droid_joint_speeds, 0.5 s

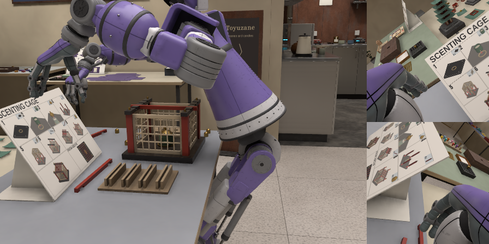R joints 99 41 -73 81 94 -61 -30, 588 -122 189, 0 0 -100, 45 89 0, 24, tips 15 27 124, 24 66 125, 6 66 125, -10 40 65. L joints -37 72 87 123 86 -78 15, 368 440 326, 0 0 -100, -100 0 0, 96, tips 15 12 123, 21 -106 124, 4 -106 125, -13 -107 122. Torso joints 433. Base. Camera -94 1304 481, 16 -95 -25, -99 -16 -2

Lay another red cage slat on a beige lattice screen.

[-0.06, -0.04, -0.18, -0.02, -0.56, 0.34, 0.91, 0.75, 0.000, 0.000, 0.000, 0.000, 0.000, 0.000, 0.000, 0.000, 0.000, 0.000, 0.000, 0.000, 0.00, 0.00, 0.00, 0.00, 0.00, 0.00, 0.00, 0.00, 0.000, 0.000, 0.000, 0.000, 0.000, 0.000, 0.000, 0.000, 0.000, 0.000, 0.000, 0.000, 0.000, 0.000, 0.000, 0.000]
